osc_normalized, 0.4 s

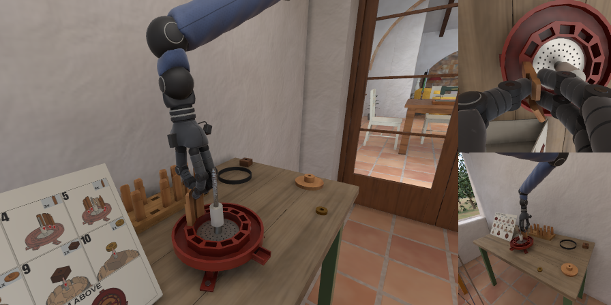R 670 -320 158, -12 4 -99, -91 40 12, 4, tips 0 -14 176, 15 12 178, -15 12 178. Base. Camera 427 132 418, 30 -90 -31, -95 -30 -5

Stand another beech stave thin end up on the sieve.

[-0.001, -0.005, -0.007, 0.000, 0.000, 0.000, 0.95, 0.000, -0.064, 0.024, 0.000, 0.053, 0.020, 0.000, 0.063, 0.025, 0.000, 0.000, 0.000]
